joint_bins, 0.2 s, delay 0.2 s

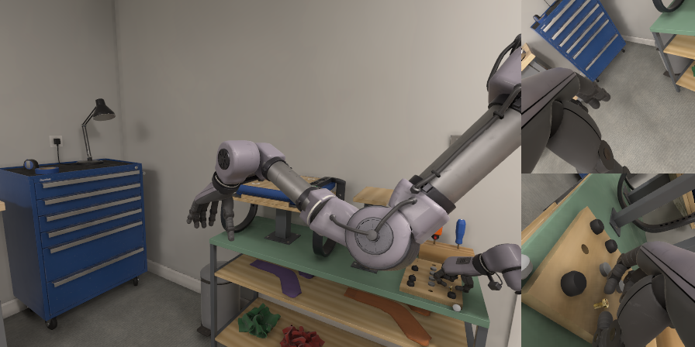R joints -34 2 87 -63 -10 43, 269 -298 726, 19 -34 -92, 97 19 13, 12, tips 16 28 108, 22 65 110, 5 44 74, -11 40 66, -27 38 59. L joints 24 24 90 24 -77 0, 592 425 997, 0 0 -100, -100 0 0, 96, tips 15 12 123, 26 -105 124, 5 -106 125, -16 -106 122, -40 -102 103. Torso joints 543. Base. Camera -12 780 1263, 77 -62 -17, -63 -78 2

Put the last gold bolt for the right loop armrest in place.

130 135 146 207 101 73 31 128 128 128 128 128 128 128 128 128 128 128 128 128 128 128 128 128 128 128 128 128 255 128 128 128 128 128 128 128 128 128 128 128 128 128 128 128 128 128 128 128
